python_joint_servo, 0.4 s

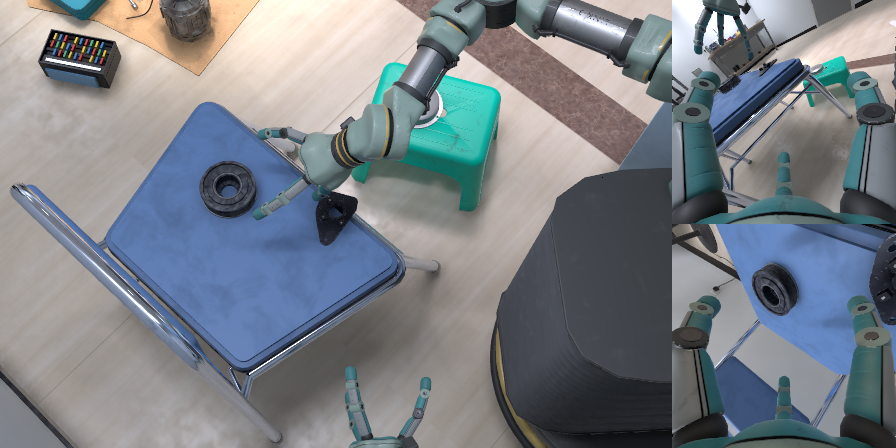R joints 84 40 -97 94 63 -72 -27, 682 -229 584, 68 -4 -73, -31 89 -34, 142, tips 0 -82 146, 71 41 147, -71 41 146. L joints 43 24 -47 40 -73 99 130, 542 98 473, -1 -100 -7, -100 1 1, 142, tips 0 82 147, 71 -41 147, -71 -41 147. Torso joints 20. Camera 622 384 1878, -2 -38 -92, -100 4 0
right.servo_j([1.468, 0.693, -1.688, 1.645, 1.094, -1.261, -0.463])
right.gripper.move(0.142)
right.move_thumb(0.000, -0.082, 0.146)
right.move_index(0.071, 0.041, 0.147)
right.move_middle(-0.071, 0.041, 0.146)
left.servo_j([0.751, 0.417, -0.820, 0.701, -1.280, 1.727, 2.262])
left.gripper.move(0.142)
left.move_thumb(0.000, 0.082, 0.147)
left.move_index(0.071, -0.041, 0.147)
left.move_middle(-0.071, -0.041, 0.147)
torso.move(0.020)

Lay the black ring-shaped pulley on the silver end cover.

right.servo_j([1.446, 0.526, -1.648, 1.130, 1.113, -0.986, -0.814])
right.move_thumb(0.000, -0.082, 0.147)
left.servo_j([0.750, 0.417, -0.820, 0.702, -1.280, 1.727, 2.263])
